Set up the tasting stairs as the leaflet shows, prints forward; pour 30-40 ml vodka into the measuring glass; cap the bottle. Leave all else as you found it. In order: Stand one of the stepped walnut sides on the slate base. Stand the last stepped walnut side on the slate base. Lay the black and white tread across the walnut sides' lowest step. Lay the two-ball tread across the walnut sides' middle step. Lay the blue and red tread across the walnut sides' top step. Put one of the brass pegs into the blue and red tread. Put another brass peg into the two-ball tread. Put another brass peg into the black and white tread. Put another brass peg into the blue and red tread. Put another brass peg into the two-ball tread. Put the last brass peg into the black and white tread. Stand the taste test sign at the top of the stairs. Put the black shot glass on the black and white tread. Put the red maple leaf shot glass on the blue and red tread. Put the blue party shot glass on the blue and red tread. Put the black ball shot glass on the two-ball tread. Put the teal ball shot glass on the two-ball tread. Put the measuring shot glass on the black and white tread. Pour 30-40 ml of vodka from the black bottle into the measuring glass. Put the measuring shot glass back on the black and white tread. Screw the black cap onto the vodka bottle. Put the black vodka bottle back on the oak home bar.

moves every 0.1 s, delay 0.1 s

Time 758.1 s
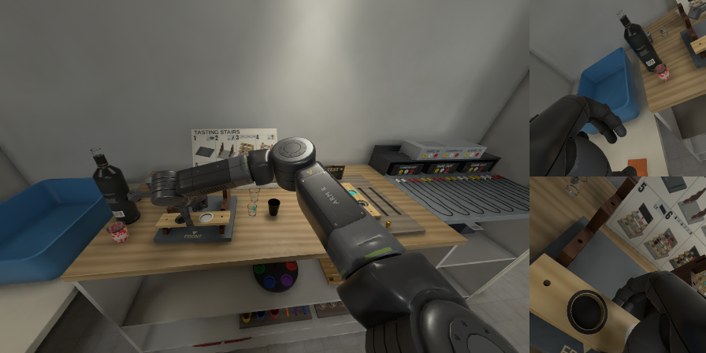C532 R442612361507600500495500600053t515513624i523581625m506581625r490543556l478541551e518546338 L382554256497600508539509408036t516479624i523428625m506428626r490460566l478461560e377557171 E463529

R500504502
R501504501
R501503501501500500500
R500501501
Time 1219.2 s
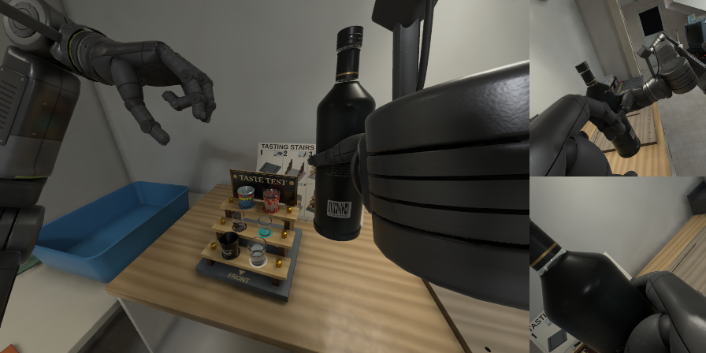C526 R526524320468534588594504533058t512512624i521584625m504585626r488590621l472599605e590499245 L472509308545583467411545491045t515483624i524423625m506423625r490460566l478460559e396545298 E514517

R496490505504511499500e473494508
Re494499502
hold
hold
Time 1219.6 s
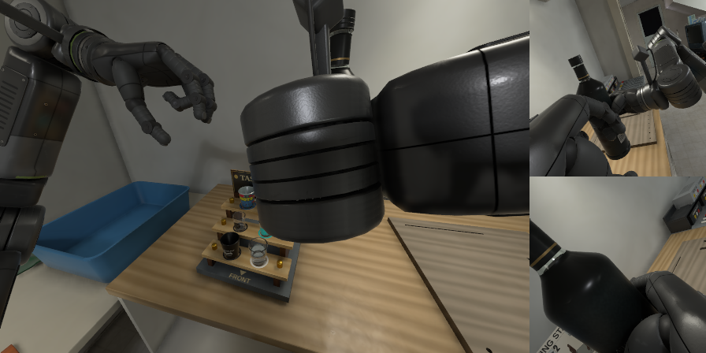C526 R525520324486527595599501514058t513512624i521584625m504585626r487589621l472599605e577496249 L472509308545583467411545491045t515483624i524423625m506423625r490460566l478460559e397545298 E514517

R500498498499500500500 L500499498
B500500501
B499503508
R501496498499500501500 B498509520
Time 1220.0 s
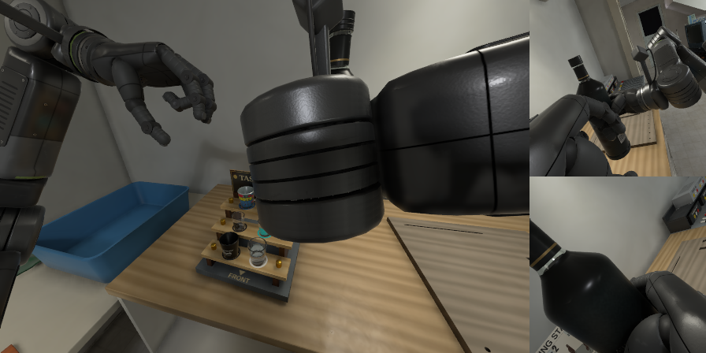C526 R525521324486528595599501514058t512512624i521584625m504585626r487589621l472599605e577496249 L472509308545583467411545491045t515483624i524423625m506423625r490460566l478460559e396545298 E514517

B497516535
B496521549
B495526561
B494529568
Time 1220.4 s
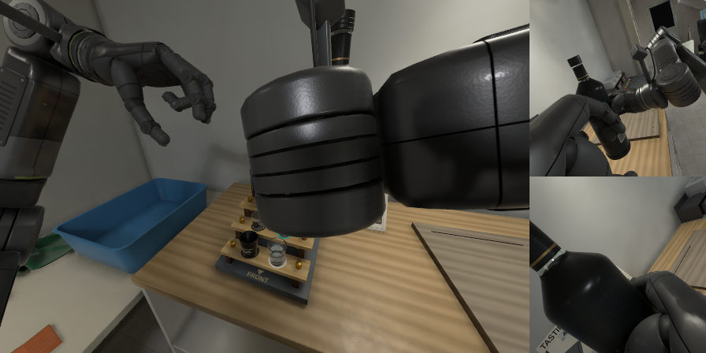C526 R524520324485528595599502514058t512512624i521584625m504585626r487589621l472599605e576496249 L472509308545583467411545491045t515483624i524423625m506423625r490460566l478460559e395545298 E514517

B493531572
B493532575
B493531573
B494529568
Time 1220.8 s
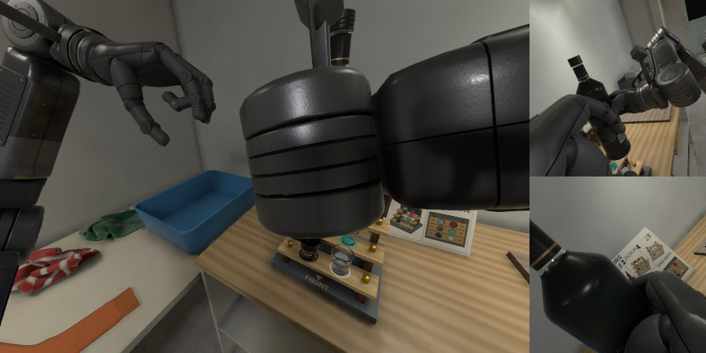C526 R524520324486528595599502514058t512512624i521584625m504585626r487589621l472599605e577496249 L472509307545583467411545491045t515483624i524423625m506423625r490460566l478460559e396545297 E514517

R503498497 B494525560
B496520549
B497515536
B498509521
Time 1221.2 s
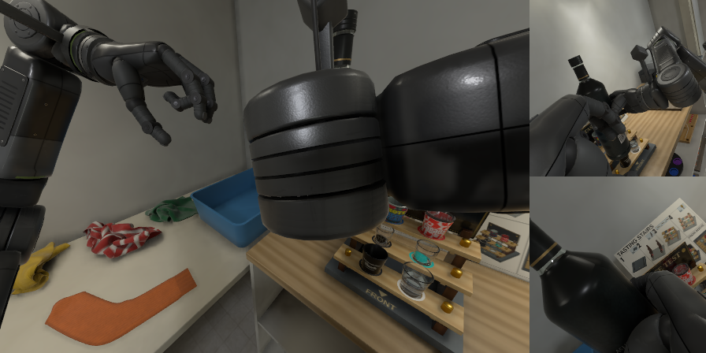C526 R525521324486528595599502514058t513512624i521584625m504585626r487589621l472599605e577496250 L472509308545583467411545491045t515483624i524423625m506423625r490460566l478460559e395545296 E514517

Rt506537492i499477497r500494500
R502497498
hold
hold
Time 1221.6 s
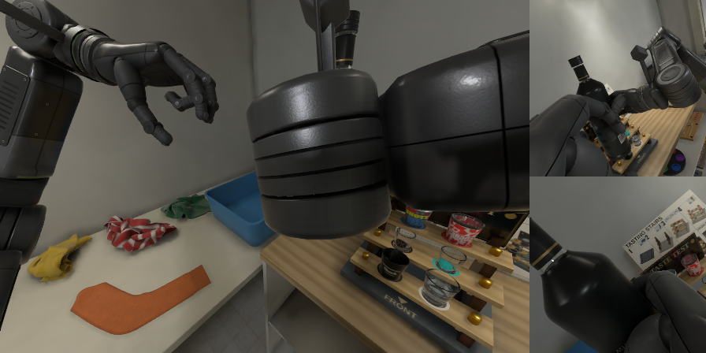C526 R525521324486528595599502514058t513512624i520584625m504585626r487589621l472599605e578496249 L473509308545583467411545491045t515483624i524423625m506423625r490460566l478460559e397545298 E514517

hold
hold
hold
hold
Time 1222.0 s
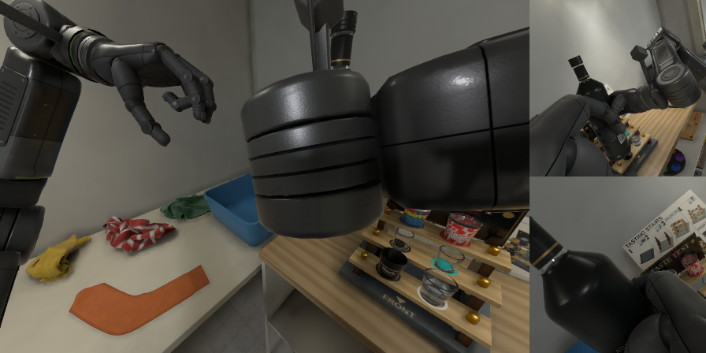C526 R525521324486528595599502514058t513512624i519584625m504585626r487589621l472599605e577496249 L472509308545583467411545491045t515483624i524423625m506423625r490460566l478460559e396545298 E514517

hold
hold
R505511513
R509524529t505537492
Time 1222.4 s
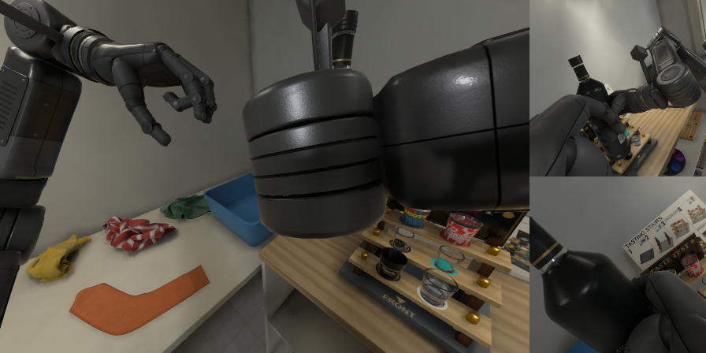C526 R525521324486528595599502514058t513512624i519584625m504585626r487589621l472599605e577496249 L472509308545583467411545491045t515483624i524423625m506423625r490460566l478460559e396545298 E514517

R512533538
R513531538
R512530536
R512529535
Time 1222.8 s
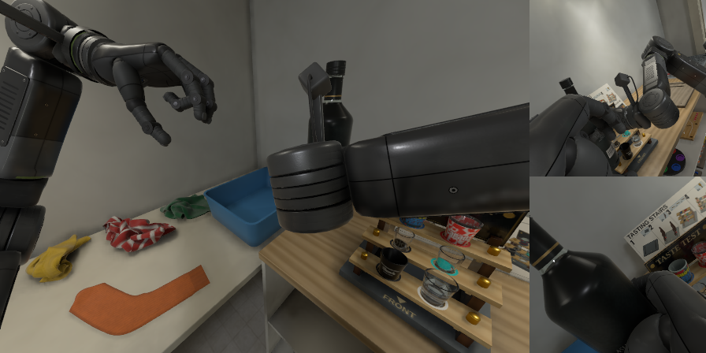C526 R529533338486528595599502514058t512512624i519584625m503585626r487589621l472599605e578503258 L472509308545583467411545491045t515483624i524423625m506423625r490460566l478460559e396545297 E514517

R511529535
R511529535e496521521
R512531536e494522521
R512530536e495523520
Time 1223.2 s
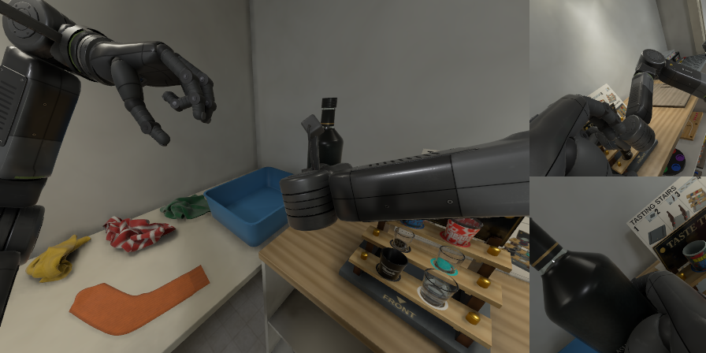C526 R533547355486528595599502514058t512512624i519584625m503585626r487589621l472599605e577512268 L472509307545583467411545491045t515483624i524423625m506423625r490460566l478460559e396545297 E514517

R512530536e495526520
R512529536e494528520
R512530536t504537492e491529520
R512529534e491527517
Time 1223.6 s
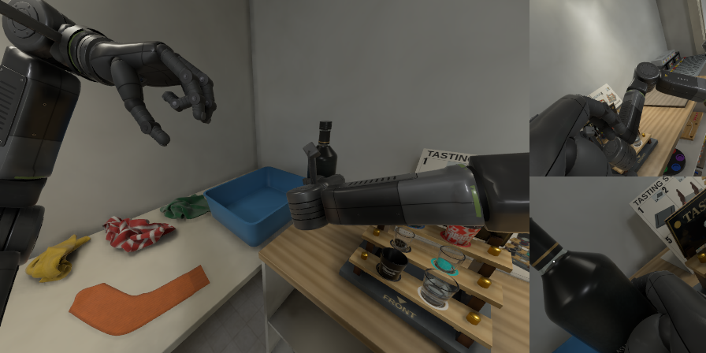C526 R537561370486528595599502514058t512512624i519584625m503585626r487589621l472599605e575522276 L472509307545583467411545491045t515483624i524423625m506423625r490460566l478460559e396545297 E514517

R508528523
R505524510
R501513501
hold
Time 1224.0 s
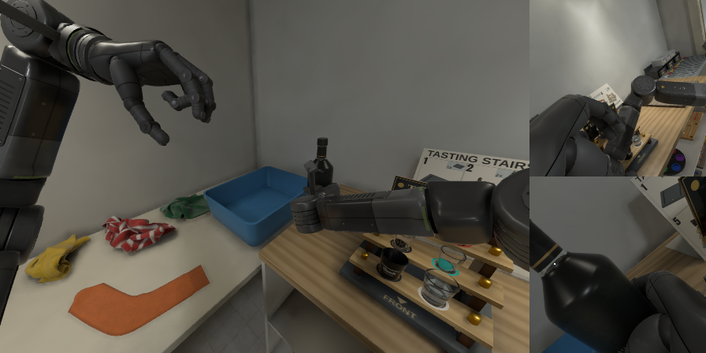C526 R540574381485528595599502515058t510512623i519584625m503585626r487589621l472599605e572532281 L472509307545583467411545491045t515483624i524423625m506423625r490460566l478460559e396545297 E514517

hold
Rt507537492i501477497r500495500
hold
hold
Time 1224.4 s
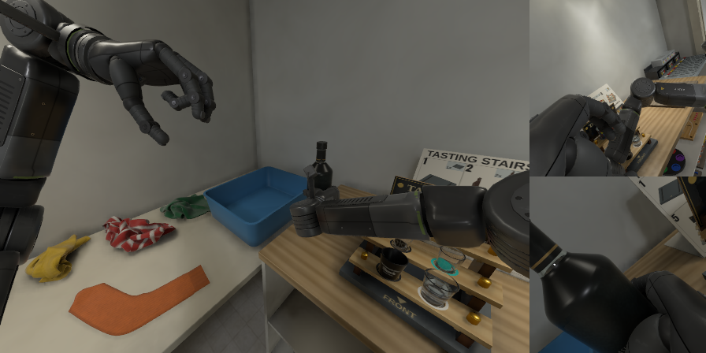C526 R540576382486528595599502514058t510512623i520584625m503585626r487589621l472599605e572533282 L472509307545583467411545491045t515483624i524423625m506423625r490460566l478460559e396545297 E514517

R502496498
R503496498
hold
hold
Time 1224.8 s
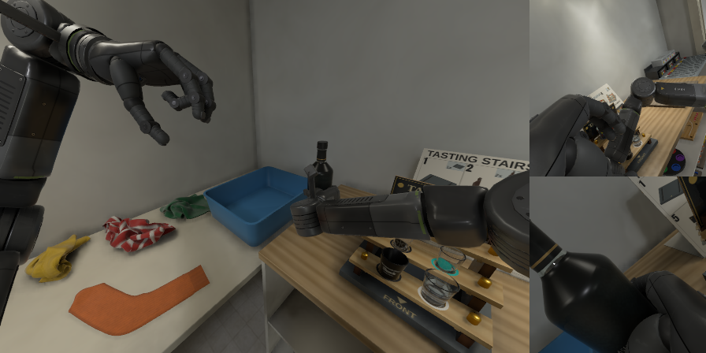C526 R541576382486528595599502514058t511512624i520583625m504585626r487589621l472599605e572533282 L472509307545583467411545491045t515483624i524423625m506423625r490460566l478460559e396545297 E514517

hold
R501500498500500500500
R501503498501500501500
R501505498501500502500
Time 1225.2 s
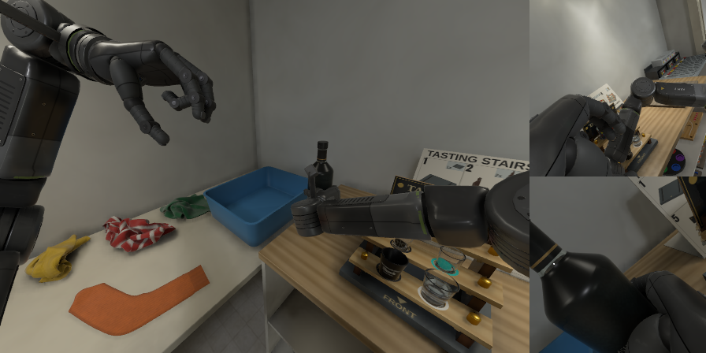C526 R541576382486528595599502514058t511512624i520583625m504585626r487589621l472599605e573534282 L472509307545583467411545491045t515483624i524423625m506423625r490460566l478460559e396545297 E514517

R501503498501500502500
R502502498t508537491
R501502498
R501501498
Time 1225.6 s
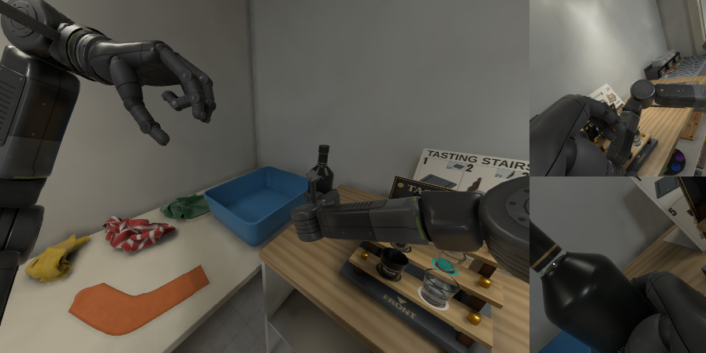C526 R541579382485526595599504514058t511512624i520583625m504585626r487589621l472599605e573536283 L472509307545583467411545491045t515483624i524423625m506423625r490460566l478460559e396545297 E514517

R500500498
R501499498
R500499498
R501498498
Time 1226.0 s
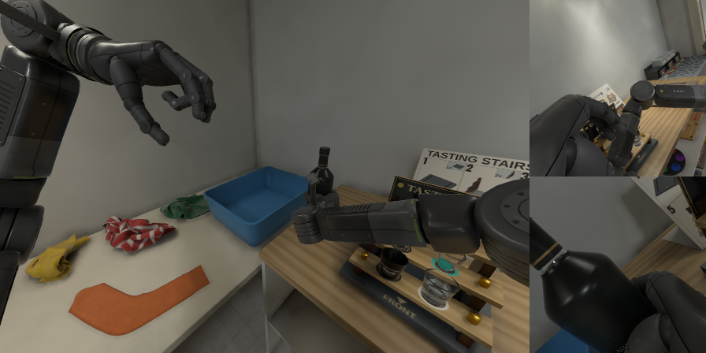C526 R541580382485526595599504514058t512512623i520584625m504585626r487589621l472599605e573537283 L472509307545583467411545491045t515483624i524423625m506423625r490460566l478460559e396545297 E514517

hold
Rt505537492r500495500
hold
R501498498500500500500t504528495i500482498m501489498r500496500
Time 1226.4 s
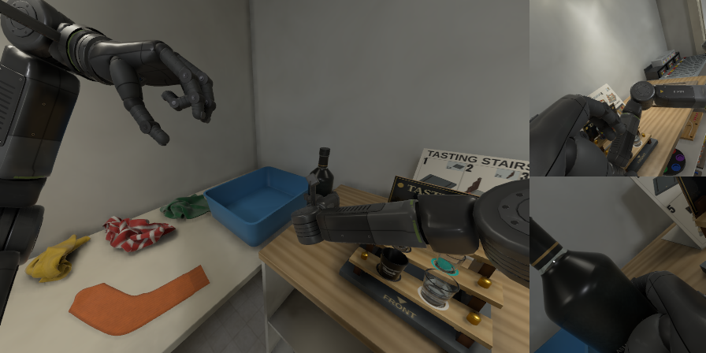C526 R541581382485526595599504514058t512512623i520584625m504585626r487589621l472599605e573537283 L472509307545583467411545491045t515483624i524423625m506423625r490460566l478460559e396545297 E514517

Rt502510500i500494500m500496500r500499500
Rt501500500i500501500m500501500r500501500
Rt501499500r500502500l500501499
Rt501500500i500502500m500502500r500502500l500502499
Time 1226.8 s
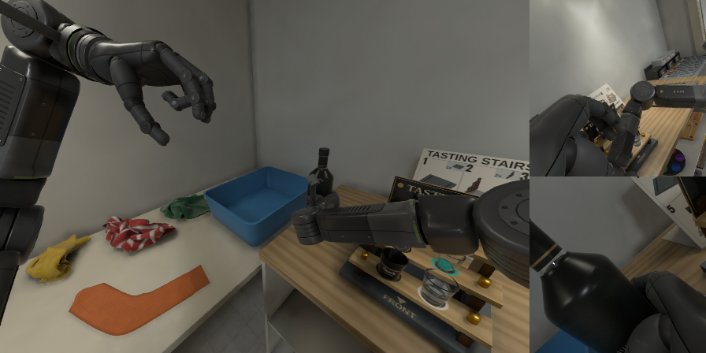C526 R541581382485525596599504514060t512510623i520584625m504585626r487589621l472599605e573537284 L472509307545583467411545491045t515483624i524423625m506423625r490460566l478460559e396545297 E514517

R501500498t501499500i500502500m500503500r500503500l500503499
Rt502495500i500506500m500506500r500506500l500504498
Rt503489500i501510500m500510499r500509500
Rt504483500i501514500m500514499r501513500l500503498
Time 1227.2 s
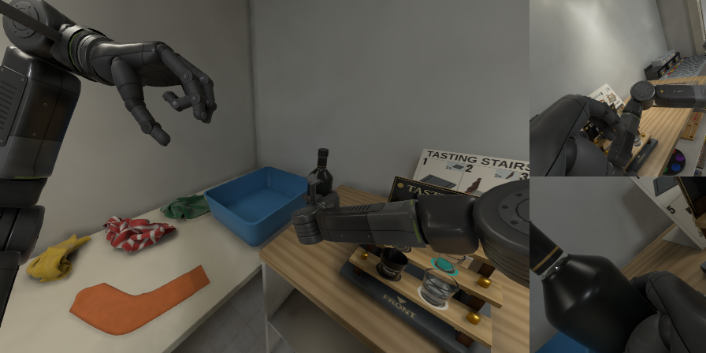C526 R541580382485526596599504514067t512506623i520587625m504589626r487593621l472601604e573537284 L472509307545583467411545491045t515483624i524423625m506423625r490460566l478460559e396545298 E514517

Rt502484499i501512500m500515499
Rt501490499
Ri500504500r500502500
Rt500499500i500503499
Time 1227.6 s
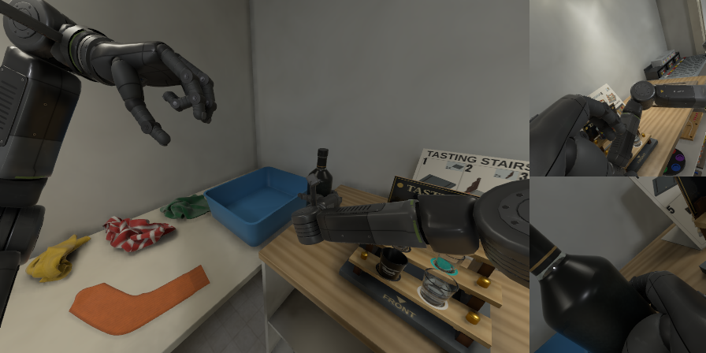C526 R541581382485526595599504514096t515488623i521603625m503605625r488606622l473601604e573537284 L472509307545583467411545491045t515483624i524423625m506423625r490460566l478460559e396545298 E514517

Rr500501500
hold
hold
hold
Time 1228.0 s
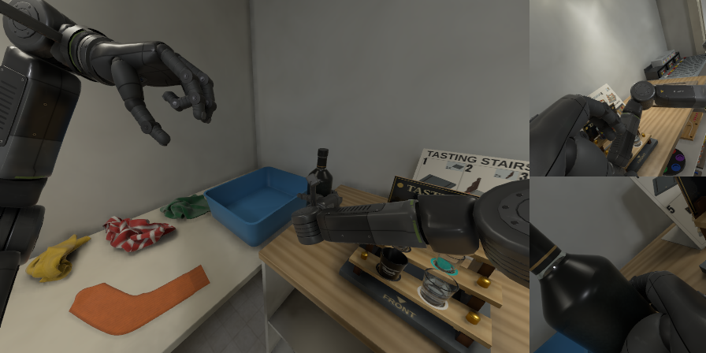C526 R541581382485526595599504514096t515487623i521605624m503606625r488607622l473601604e573537284 L472509307545583467411545491045t515483624i524423625m506423625r490460566l478460559e396545298 E514517

hold
hold
hold
R501498498
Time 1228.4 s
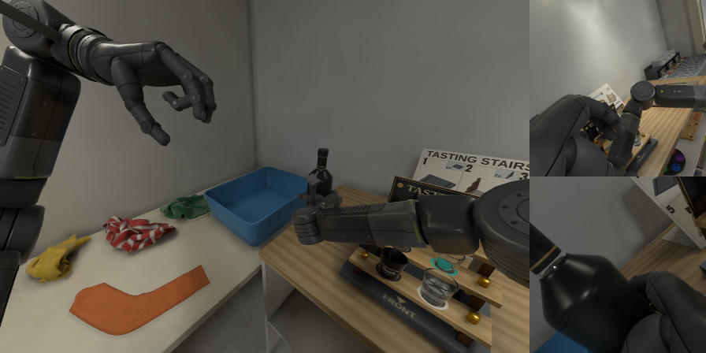C526 R541581382485526595599504514096t515487623i521605624m503606625r488607622l473601604e573537284 L472509307545583467411545491045t515483624i524423625m506423625r490460566l478460559e396545298 E514517

R501497495
R502496491
R503494483
R504493476
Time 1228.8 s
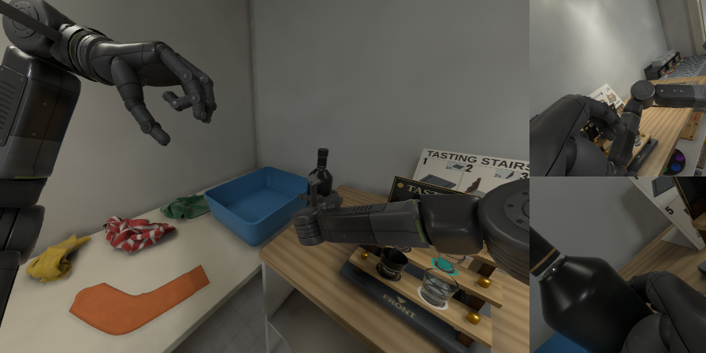C526 R542580380485526595599504514096t515487623i521605624m503606625r488607622l473601604e574536283 L472509307545583467411545491045t515483624i524423625m506423625r490460566l478460559e396545297 E514517

R505492472
R505492471
R505492472
R505492472e510487490
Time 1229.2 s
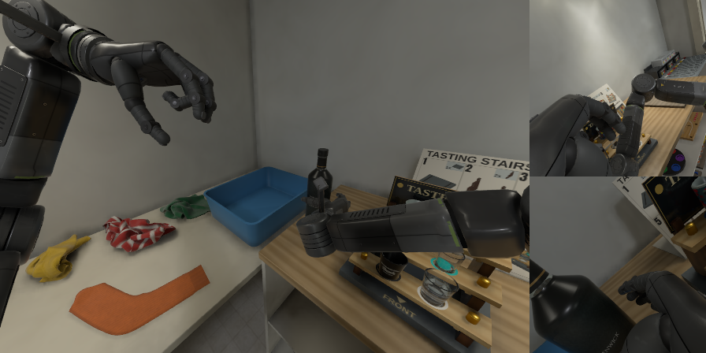C526 R543578370485526595599504515096t515487623i521606624m503606625r488607622l473601604e579531280 L472509307545583467411545491045t515483624i524423625m506423625r490460566l478460559e396545298 E514517

R505492472e507486490
R505491472
R504488470
R505483468
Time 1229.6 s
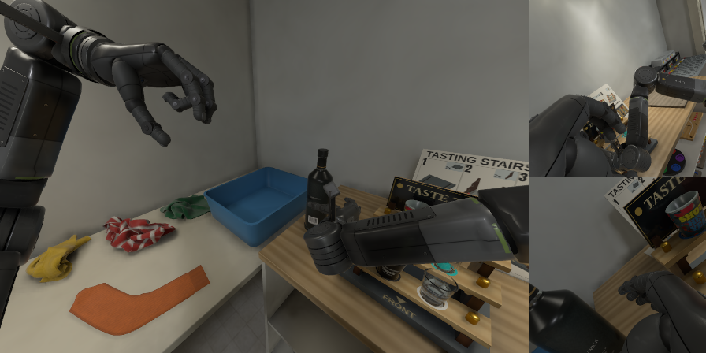C525 R545575359485526595599504515096t515487623i521606624m503606625r488607622l473601604e583526275 L472509308545583467411545491045t515483624i524423625m506423625r490460566l478460559e396545298 E514517

R505481468
R505481467
R505481467
R505481468
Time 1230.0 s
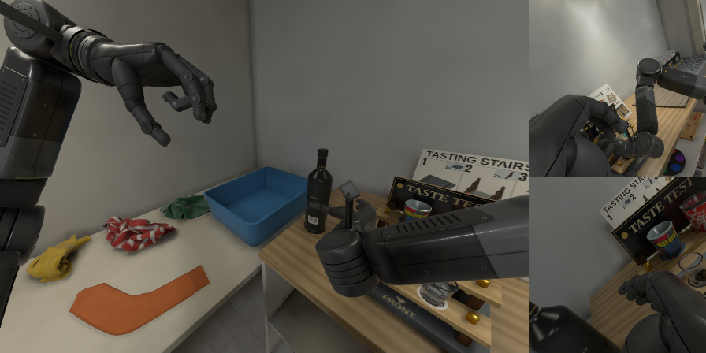C525 R547569347485526595599504515096t515487623i521606624m503606625r488607622l473601604e589520269 L472509308545583467411545491045t515483624i524423625m506423625r490460566l478460559e396545298 E514517

R504481468
R504482470e508486482
R503488480e504490488
hold
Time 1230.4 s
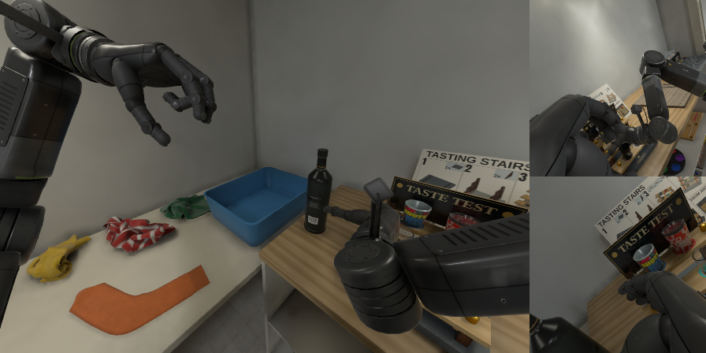C525 R549561333485526595599504515096t515487623i521606624m503606625r488607622l473601604e593514261 L472509308545583467411545491045t515483624i524423625m506423625r490460566l478460559e396545298 E514517

hold
hold
R501499499
hold
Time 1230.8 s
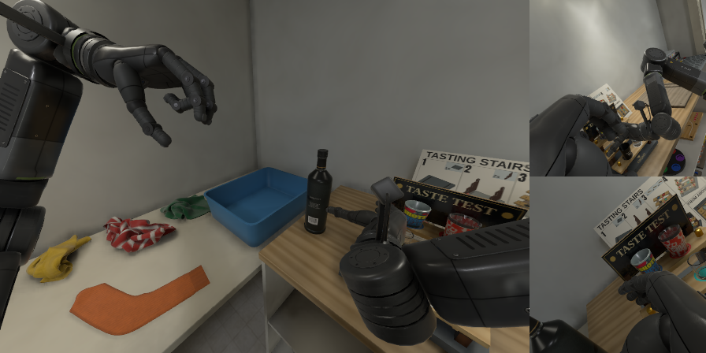C525 R549560331485526595599504514096t515487623i521606624m503606625r488607622l473601604e594513260 L472510308545583467411545491045t515483624i524423625m506423625r490460566l478460559e396545298 E514517

hold
hold
hold
hold
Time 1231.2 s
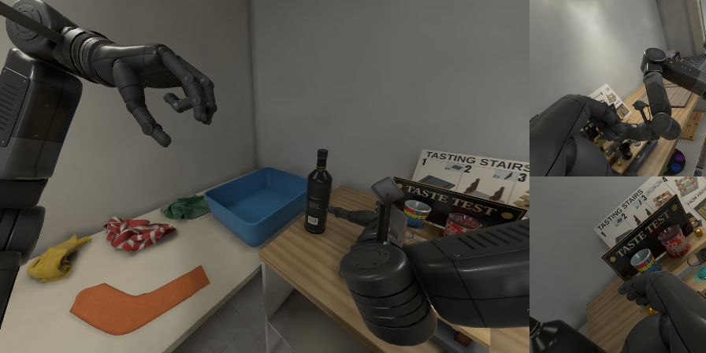C525 R549560331485526595599504514096t515487623i521606624m503606625r488607622l473601604e594513260 L472509308545583467411545491045t515483624i524423625m506423625r490460566l478460559e396545298 E514517

hold
hold
hold
hold
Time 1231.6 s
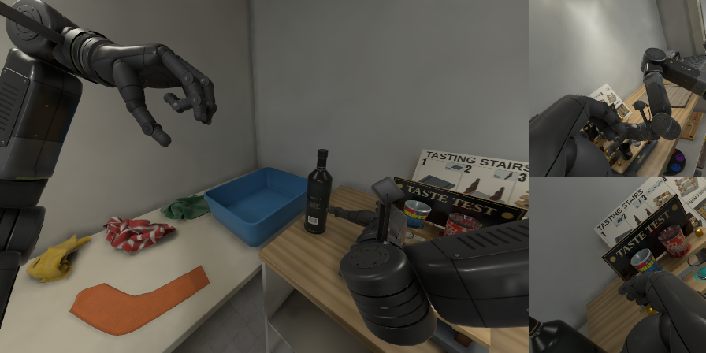C525 R549560331485526595599504514096t515487623i521606624m503606625r488607622l473601604e594513260 L472509308545583467411545491045t515483624i524423625m506423625r490460566l478460559e396545298 E514517

hold
hold
hold
hold
